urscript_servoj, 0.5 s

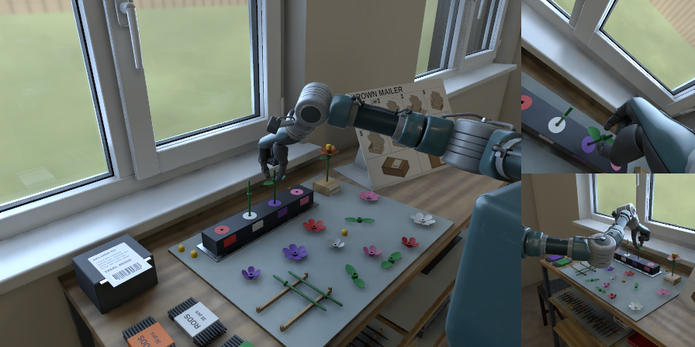R joints 78 24 -69 77 55 -70 34, 694 -17 933, 2 1 -100, 96 29 2, 10, tips 15 29 124, 15 65 126, 7 43 73, -10 41 64, -22 40 58. Torso joints 619. Base. Camera -43 375 1329, 82 -40 -42, -45 -89 -3
servoj([1.3685, 0.4200, -1.2102, 1.3441, 0.9616, -1.2284, 0.5924])
rq_move(229)
set_thumb([0.015, 0.029, 0.124])
set_index([0.015, 0.065, 0.126])
set_middle([0.007, 0.043, 0.073])
set_ring([-0.010, 0.041, 0.064])
set_little([-0.022, 0.040, 0.058])
set_torso([0.619])
set_base([0.000, 0.000, 0.0000])

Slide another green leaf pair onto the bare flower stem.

servoj([1.4328, 0.5408, -1.1977, 1.5182, 0.9631, -1.3856, 0.7804])
rq_move(228)
set_index([0.015, 0.064, 0.126])
set_middle([0.006, 0.043, 0.074])
set_ring([-0.010, 0.040, 0.066])
set_little([-0.021, 0.040, 0.059])
set_torso([0.617])
set_base([0.000, 0.000, 0.0001])
